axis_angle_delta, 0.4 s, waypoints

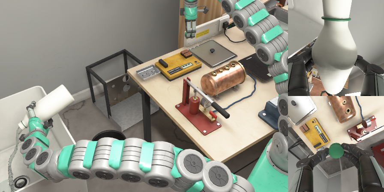R 673 -471 341, 0 0 -100, -66 75 0, 27, tips 0 -23 145, 12 21 146, -12 21 146. L 957 239 245, 74 -66 -14, 34 19 92, 72, tips 0 42 145, 12 -46 146, -12 -48 147. Camera 27 722 1176, 46 -58 -68, -81 -59 -4

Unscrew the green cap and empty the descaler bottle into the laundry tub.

right position: 0.0 0.0 0.0; gripper: 1.3; thumb: 0.0 2.6 -1.1; index: 0.0 -2.2 -0.9; middle: 0.0 -2.0 -0.8
left position: -0.1 0.1 -0.1; rotation: -0.75 0.66 0.11 15.6; gripper: 5.7; thumb: 0.0 -4.2 -1.3; index: 0.0 3.6 -0.7; middle: 0.0 3.6 -0.6
